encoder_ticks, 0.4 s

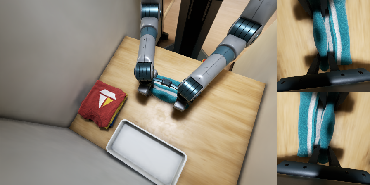R joints 15 -1 -13 86 5 -102 -68, 528 -140 18, -5 4 -100, 99 -15 -5, 30. L joints 23 -4 -28 73 11 -98 -70, 553 25 18, -6 -4 -100, -99 15 5, 31. Torso joints 920. Camera 789 -23 812, -27 -21 -94, -31 94 -12
2214,2038,1903,3026,2110,883,1279,30,2312,1998,1731,2883,2170,939,1252,31,920

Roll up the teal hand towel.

2202,2038,1900,3043,2108,879,1282,12,2301,2003,1730,2902,2170,931,1254,12,920
